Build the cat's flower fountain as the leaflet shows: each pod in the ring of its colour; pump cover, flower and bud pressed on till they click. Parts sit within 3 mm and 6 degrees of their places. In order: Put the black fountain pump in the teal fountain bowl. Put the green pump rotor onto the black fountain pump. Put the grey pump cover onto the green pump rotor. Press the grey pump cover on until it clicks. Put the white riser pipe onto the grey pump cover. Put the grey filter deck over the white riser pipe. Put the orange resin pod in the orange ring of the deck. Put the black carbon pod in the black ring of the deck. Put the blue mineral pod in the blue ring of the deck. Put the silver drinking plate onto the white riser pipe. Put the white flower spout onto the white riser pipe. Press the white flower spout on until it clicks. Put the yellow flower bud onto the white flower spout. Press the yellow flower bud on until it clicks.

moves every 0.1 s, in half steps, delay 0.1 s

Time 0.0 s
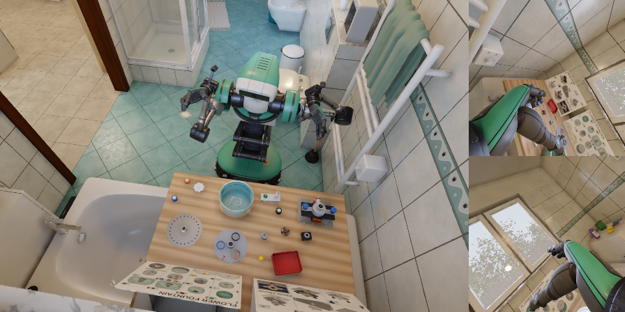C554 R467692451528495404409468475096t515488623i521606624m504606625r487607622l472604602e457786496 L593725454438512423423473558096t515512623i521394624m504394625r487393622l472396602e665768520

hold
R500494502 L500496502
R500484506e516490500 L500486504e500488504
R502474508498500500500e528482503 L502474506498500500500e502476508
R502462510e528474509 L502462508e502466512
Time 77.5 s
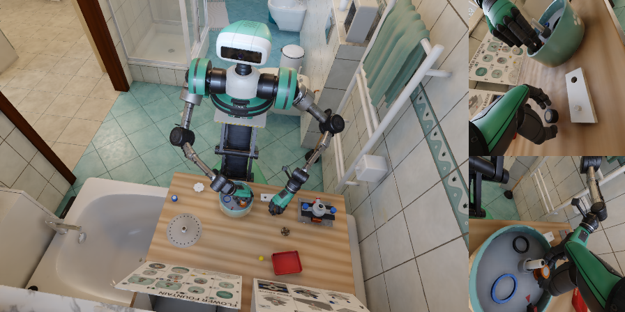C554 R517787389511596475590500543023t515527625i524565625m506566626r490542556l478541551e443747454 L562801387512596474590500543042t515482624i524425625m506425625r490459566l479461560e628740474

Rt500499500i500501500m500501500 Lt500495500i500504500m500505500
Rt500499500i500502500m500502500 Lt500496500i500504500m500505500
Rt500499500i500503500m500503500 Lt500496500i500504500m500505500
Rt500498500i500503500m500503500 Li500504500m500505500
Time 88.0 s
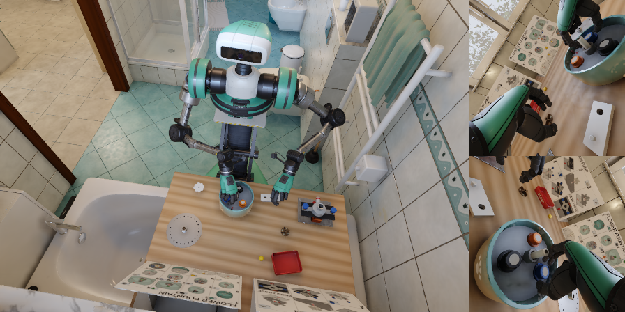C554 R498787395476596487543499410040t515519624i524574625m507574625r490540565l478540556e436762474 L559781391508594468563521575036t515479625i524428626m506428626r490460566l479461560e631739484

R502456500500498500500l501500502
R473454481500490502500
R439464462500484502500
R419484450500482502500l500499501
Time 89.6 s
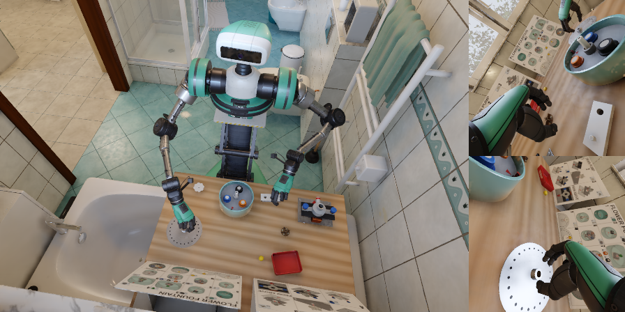C554 R450794363480595477574500433040t515519624i524574625m507574625r490540566l478539559e420748468 L559781391508594468563521575036t515479625i524428626m506428626r490460566l479461560e631739484

hold
R496514496502500500500
R492530492
R492534490502500498500
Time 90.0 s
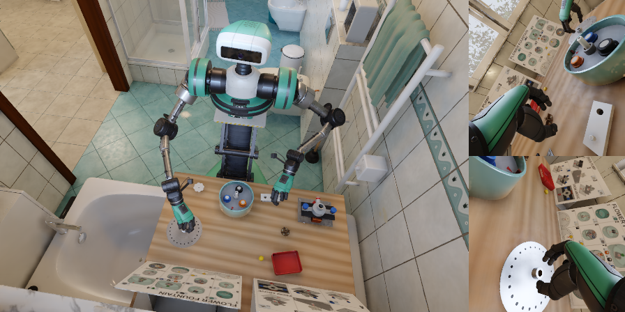C554 R449797362479595478574501433040t515519624i524574625m507574625r490540566l478539559e420748468 L559781391508594468563521575036t515479625i524428626m506428626r490460566l479461560e631739484

R494530492
R496516496
hold
hold
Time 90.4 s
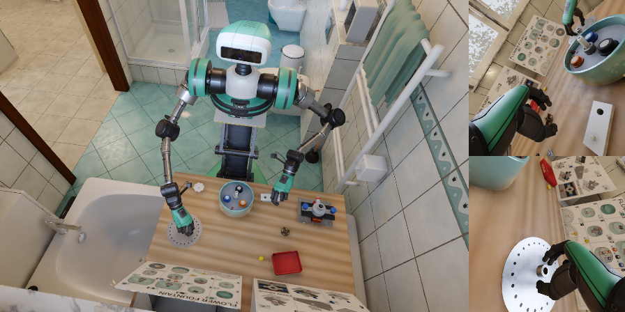C554 R448802361480596479574500433040t515519624i524574625m507574625r490540566l478539559e422749467 L559781391508594468563521575036t515479625i524428626m506428626r490460566l479461560e631739484

Rt500502500i500498500m500497500
Rt500504500i500496500m500495500
Ri500496500m500495500
Rt499503500i500496500m500495500
Rt499503500i500496500m500495500
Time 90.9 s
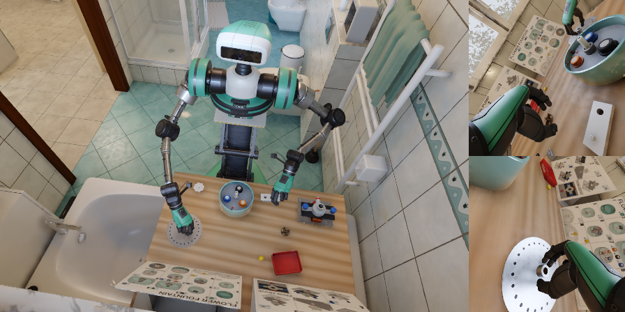C554 R448802361480596478574500433032t516523624i524570625m507569625r490540566l478539559e422749467 L559781391508594468563521575036t515479625i524428626m506428626r490460566l479461560e631739484

Rt500503500i500496500m500495500
Rt500503500i500496500m500495500
Rt500503500i500496500m500495500
Rt500503500i500496500m500497499
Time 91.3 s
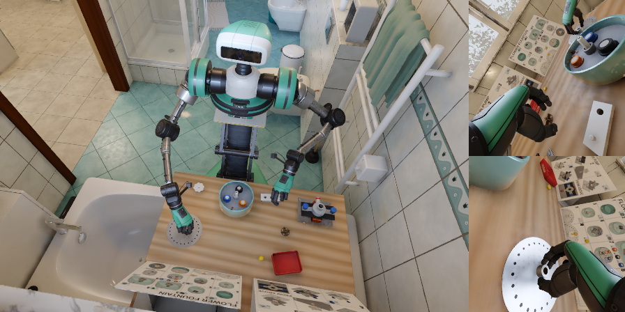C554 R448802361480596478574500433023t515526624i524565625m507564626r490540566l478539559e422749467 L559781391508594468563521575036t515479625i524428626m506428626r490460566l479461560e631739484

Rt500504500i500496500m500500499
Rt500502500i499499500m500498499
Rt501509498i499496499m499494499r500500498l501501499
Rt501515495i499493497m499491497r500500497l501501497
Rt501512497i499494498m499493498
R500496502t501513496i499493498m500493497r500500497l501500498
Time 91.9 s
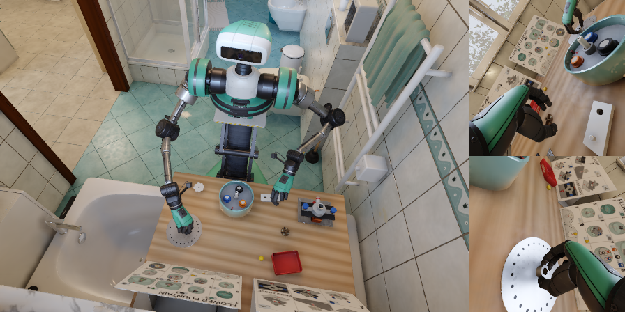C554 R448802361480596479574500433018t515528624i524563625m506561625r490540564l479540557e422749467 L559781391508594468563521575036t515479625i524428626m506428626r490460566l479461560e631739484

R504474504500498500500t501513497m500493498r500500497l500500498
R512448508l500500498
R533432517500496500500r500500497l500500498
R551428531500492500500t501515496i499492498m500493497l500501498 L500498502
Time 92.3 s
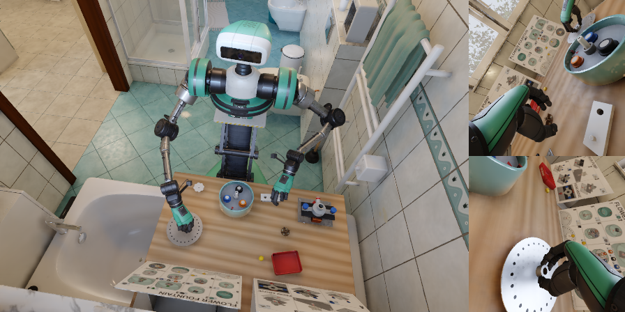C554 R449796362480596478575500434018t515528624i524563625m506560626r490540561l479540555e421748467 L559781391508594468563521575036t515479625i524428626m506428626r490460566l479461560e631739484

R565432540500490500500t501517495m500492496r500501497l500501498
R571440544502492500500t501518495i498491497m500491496r500501497l500501498e490494504
R575450546502492500500l500501498
R579454548500490500500i498491497r500501498
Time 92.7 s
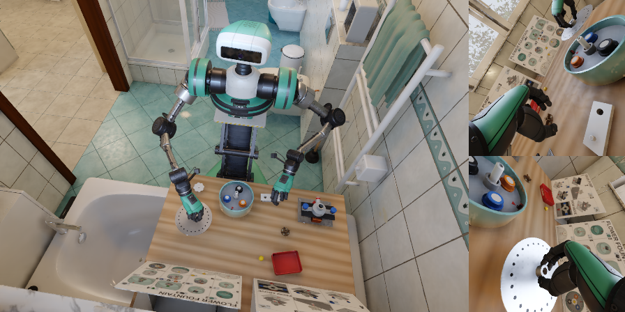C554 R462782370482596477579500438018t515528624i524562625m507560625r490541558l478541552e418747469 L559781392508594468563521575036t515479625i524428626m506428626r490460566l479461560e631739484

R581460550502490500500 L500500500
R583464550502490500500
R583466550500490500500t501518494r500502499
R583470550500490498500
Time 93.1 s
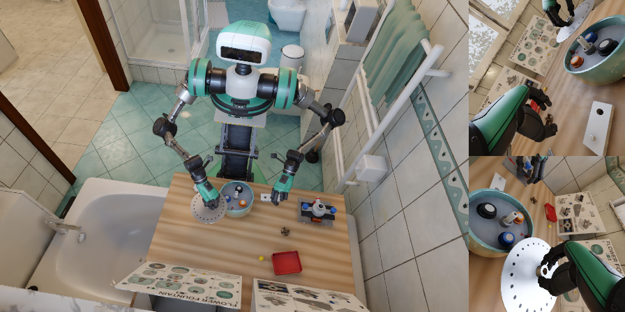C554 R480773380483596476583501444018t515528624i524562625m507560625r490542556l478542551e420748468 L559781391508594468563520575036t515479625i524428626m506428626r490460566l479461560e631739484

R585476550502490498500
R584482552502490500500
R577490546500490500500
R565500538500492500500
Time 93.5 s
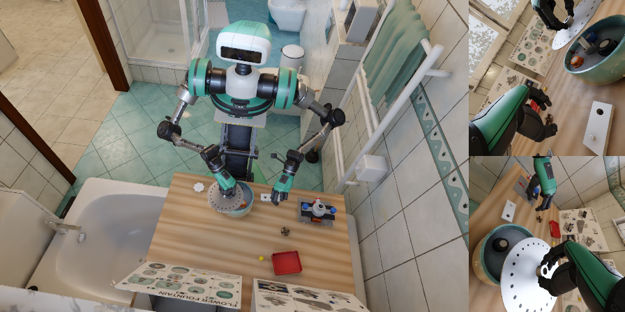C554 R498768391485596475587500450018t515529624i524562625m507560625r490543556l478542551e425750465 L559781391508594468563520575036t515479625i524428626m506428626r490460566l479461560e631739484

R545516529502494500500
R525526517
R510518506500498498500
hold
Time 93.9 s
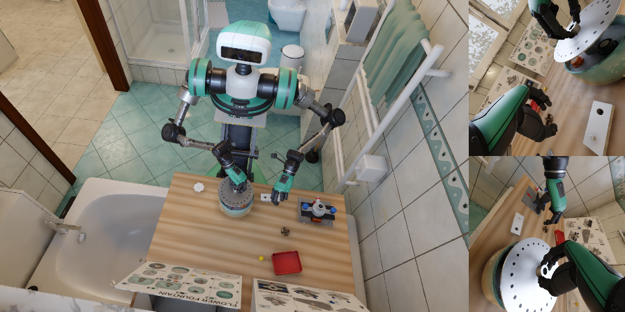C554 R509771398486596475589501454018t515529624i524562625m507560625r490544556l478542551e430752465 L559781391508594468563521575036t515479625i524428626m506428626r490460566l479461560e631739484

hold
hold
R500502500500500498500
R500506498
